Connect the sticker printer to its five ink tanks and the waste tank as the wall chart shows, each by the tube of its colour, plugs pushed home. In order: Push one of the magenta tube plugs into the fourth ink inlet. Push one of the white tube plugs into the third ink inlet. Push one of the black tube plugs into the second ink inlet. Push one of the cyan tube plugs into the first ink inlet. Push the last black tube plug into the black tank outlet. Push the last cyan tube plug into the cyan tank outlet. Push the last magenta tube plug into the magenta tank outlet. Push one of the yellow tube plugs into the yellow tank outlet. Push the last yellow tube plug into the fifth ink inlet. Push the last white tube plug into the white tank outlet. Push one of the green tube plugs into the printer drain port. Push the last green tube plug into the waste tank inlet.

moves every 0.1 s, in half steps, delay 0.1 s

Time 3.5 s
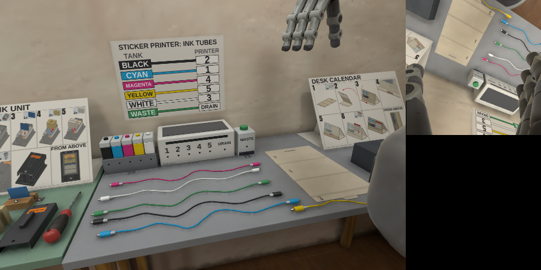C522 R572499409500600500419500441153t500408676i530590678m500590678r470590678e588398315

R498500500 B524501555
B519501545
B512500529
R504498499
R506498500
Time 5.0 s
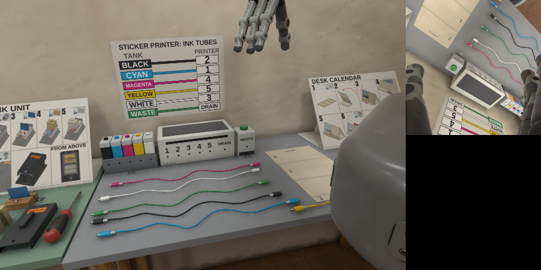C522 R545499412500600500430500429153t500408676i530606671m500590678r470606671e574398323

Ri500515489r500513490
Ri500511491r500506495
Rr500509492
Rt500502500m500499500r500505495
R499500502500494500500t500510500m500490500
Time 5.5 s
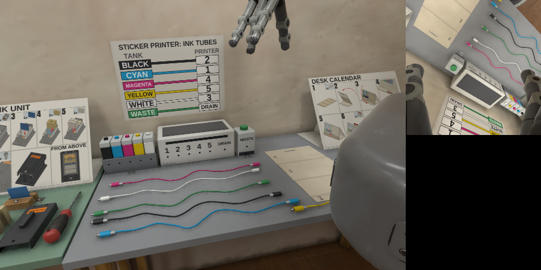C522 R545499412500600500430500429153t500407676i530624657m500590678r470622659e574398323

R499500504500484500500t500512500m500488500
R495500509500474500500t500511499m500489499
R493500517499466502500t500509499m500490499
R488500524497456501500t500507500m500489500
R487502529498450499500t500507500m500488500
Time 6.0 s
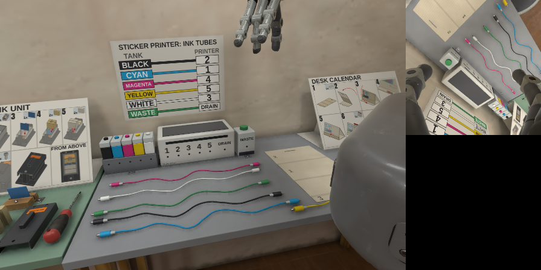C522 R544499415499600499448499415128t500422676i530625657m500574678r470619662e575398326

R483526532498446499500t500507500m500488500
R483558534497444501500t500507500m500488500
R484588531499452502500t500507500m500488500
R488604525500462500500t500508500m500488500
R491614516500468500500t500509500m500488498
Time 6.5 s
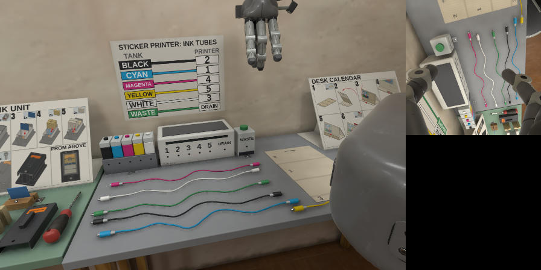C522 R540514423500600497494497400101t500432676i530625657m500555678r470619662e578405341

R492616512502474501500t500509500m500488493
R497616510502482501500t500510499m500488487
R496616505502484501500t500510500m500487485e512548561
R497612503502488501500t500510500m500489489
R499606504502490501500t500509498m500490494
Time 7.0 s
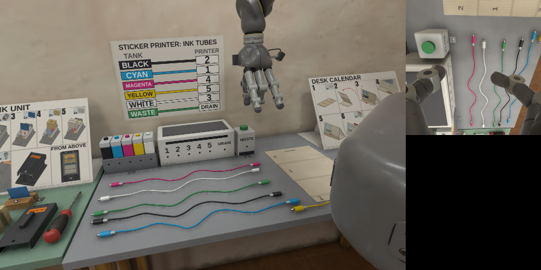C522 R538546426501600496517496402067t500444676i530625657m500535664r470619662e581418360

R499594502502492501500t500511491m500491498
R500580500502494501500t500512487m500489500
R500562500t500512484m500495500
R500546500502498501500t500512489m500495500
R500526500t500509494
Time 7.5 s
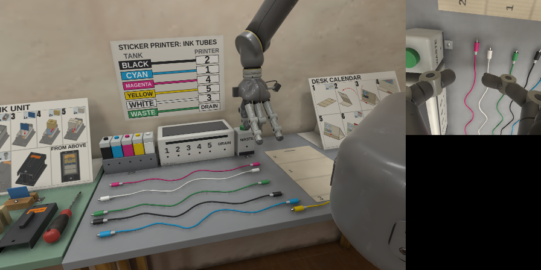C522 R538568427501600496523496403037t500463662i530625657m500522660r470619662e580430372

R501510498t500507498
R501500498500500500500t500505500
Rt500505501
Rt500506501
Rt500505500
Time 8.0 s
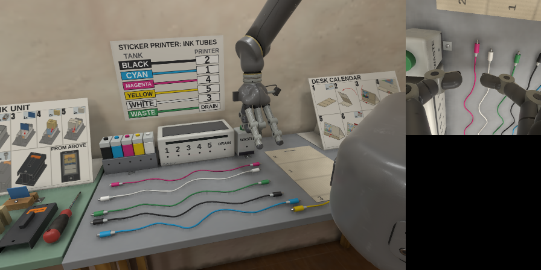C522 R538571427501600497523496403025t500472658i530625657m500520660r470619662e580432374

R500500500t500502500
Rt500502498i500498502m500495498r500504496
Rt500500499i500500501m500499500r500505495
Rt500503499i500498502m500496498r500504496
Rt500502501i500500499m500502501r500503497
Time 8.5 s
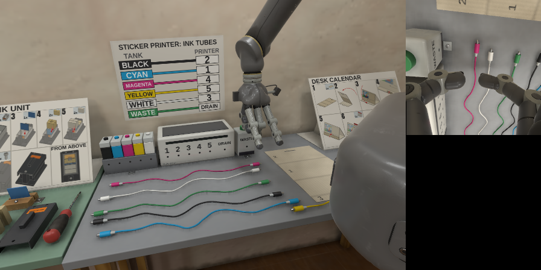C522 R538571427501600497523496403019t500476657i530625657m500518659r470619662e580432374

R501506498
R503524497i500503497r500503497
R507542492502502501500
R511554485502506501500
R514556483504506501500
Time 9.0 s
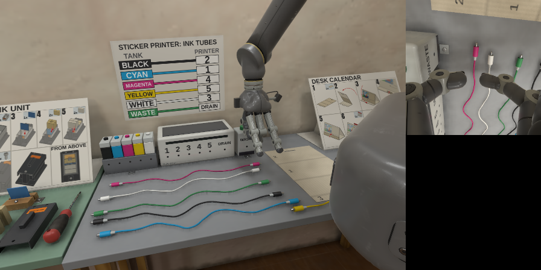C522 R539577426501600497522497402018t500478658i530621660m500519660r470616665e580434375

R511556485504504501500i500505496r500506495
R507552490502504501500
R506546494i500503497
R501536498r500505496
R500526500r500505496
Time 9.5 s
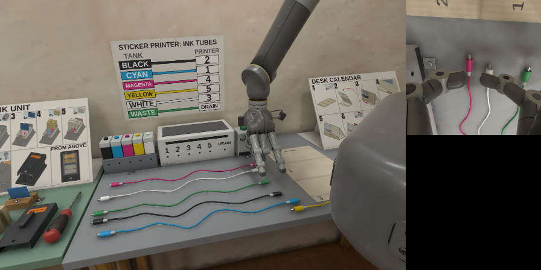C522 R541592423500600498518498402018t500478658i530625657m500519660r470618663e578441380

R500516500r500505496
Rr500504496
R500502500
hold
hold
